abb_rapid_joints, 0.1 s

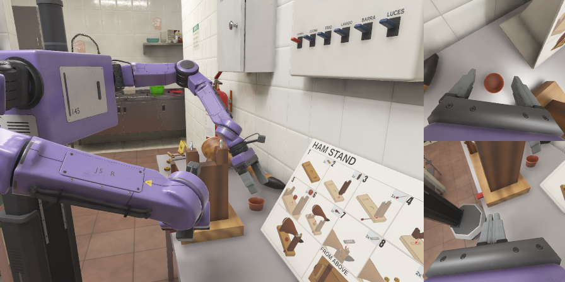R joints 78 59 78 87 117 73 -116, 488 -201 122, -15 73 -67, 98 20 0, 3. L joints 96 31 51 86 55 36 48, 635 141 85, 51 -18 -84, -34 -94 -1, 80. Torso joints 824. Base. Camera 652 -751 469, -19 95 -25, 98 19 -1
T_ROB_R: MoveAbsJ [77.7,58.9,77.8,86.9,117.3,72.8,-116.4], vmax, fine, tool0;
T_ROB_R: g_MoveTo 2.8;
T_ROB_L: MoveAbsJ [96.0,30.8,51.3,86.4,55.5,35.7,47.9], vmax, fine, tool0;
T_ROB_L: g_MoveTo 79.5;
Set_torso [823.6];
Set_base [0.0,0.0,0.0];

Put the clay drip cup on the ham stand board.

T_ROB_R: MoveAbsJ [77.7,58.9,77.8,87.0,117.3,72.8,-116.4], vmax, fine, tool0;
T_ROB_R: g_MoveTo 6.4;
T_ROB_L: MoveAbsJ [96.8,32.8,50.9,89.8,53.7,35.9,49.3], vmax, fine, tool0;
